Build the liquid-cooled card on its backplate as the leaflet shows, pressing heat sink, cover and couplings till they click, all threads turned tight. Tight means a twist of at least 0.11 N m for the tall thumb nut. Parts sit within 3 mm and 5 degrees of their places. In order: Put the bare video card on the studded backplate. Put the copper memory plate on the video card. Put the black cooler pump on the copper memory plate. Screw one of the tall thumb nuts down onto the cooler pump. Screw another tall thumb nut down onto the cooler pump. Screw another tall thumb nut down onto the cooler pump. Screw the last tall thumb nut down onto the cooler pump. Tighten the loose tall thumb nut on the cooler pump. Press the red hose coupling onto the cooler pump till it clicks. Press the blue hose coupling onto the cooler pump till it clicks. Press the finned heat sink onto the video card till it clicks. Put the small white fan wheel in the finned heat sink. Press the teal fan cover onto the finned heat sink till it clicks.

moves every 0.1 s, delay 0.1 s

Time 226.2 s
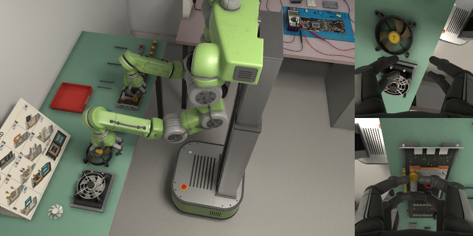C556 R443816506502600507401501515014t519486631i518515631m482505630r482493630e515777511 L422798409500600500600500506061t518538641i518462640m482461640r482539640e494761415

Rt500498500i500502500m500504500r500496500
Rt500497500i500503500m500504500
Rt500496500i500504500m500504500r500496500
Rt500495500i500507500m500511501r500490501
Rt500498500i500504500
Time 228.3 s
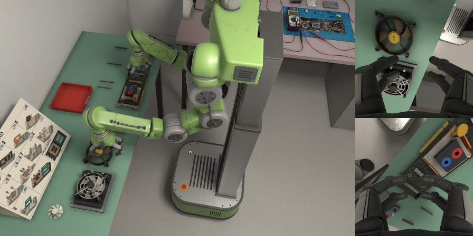C556 R447807537496600505422500437025t519479631i518520631m482520631r482480631e520772517 L422798409500600500600500506061t518538641i518462640m482461640r482539640e494761415

R508500544501465500500
R508500545501465501500
R507499545500465501500
R507499544501464500500
R507499544501464500500
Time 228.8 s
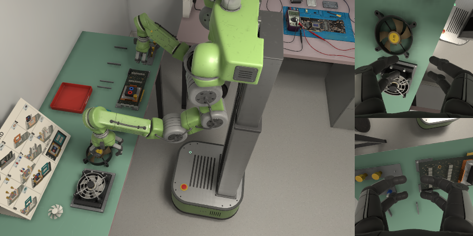C556 R450807559493600501471499404025t519479631i518520631m482521631r482480631e519769524 L422798409500600500600500506061t518538641i518462640m482461640r482539640e494761415

R507500544501465500500
R507503540501468500500
R506507534501473500500
R504513520501483500500
R502515507
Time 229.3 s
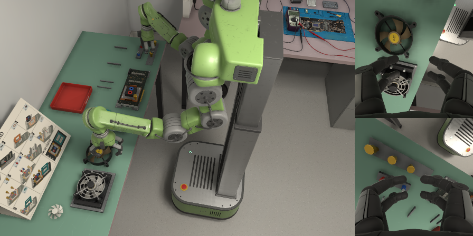C556 R454810583494600497535499406025t519479631i518520631m482520631r482480631e514764534 L422798409500600500600500506061t518538641i518462640m482461640r482539640e494761415

R501511500501499501500
R501505499
R501501499500500500500
R501500499
hold
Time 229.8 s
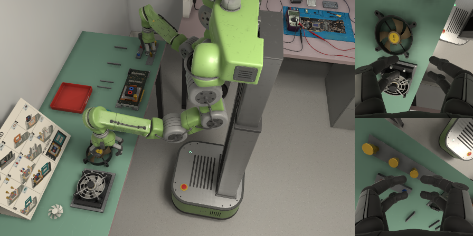C556 R454814584494600497538499407025t519479631i518520631m482520631r482480631e514765535 L422798409500600500600500506061t518538641i518462640m482461640r482539640e494761415

hold
hold
R501505499e500508500
R501510499e501510499
R501511499e502506498
R500509499501501501500
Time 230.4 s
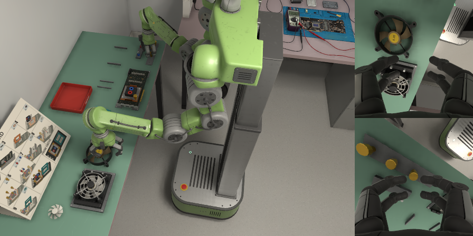C556 R454817584494600497538500407025t519479631i518520631m482520631r482480631e514768535 L422798409500600500600500506061t518538641i518462640m482461640r482539640e494762415

R501506498
R501501499
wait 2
Rt500503500i500497500m500497500r500503500
Rt500506500i500495500m500495500r500505500
Rm500495500r500505500
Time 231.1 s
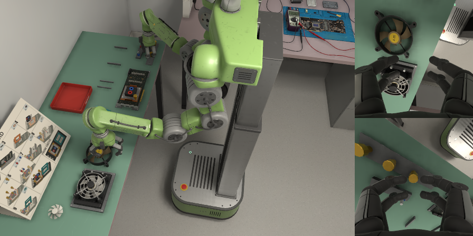C556 R454819583493600498537500407022t519481631i518519631m482519631r482481631e515769534 L422798409500600500600500506061t518538641i518462640m482461640r482539640e494762415

Ri500495500m500495500r500505500
Rt499498500i500499500m500495500r500505500
R501500500m500495500r500505500
Ri500501500m500495500r500505500
Rm500495500r500505500
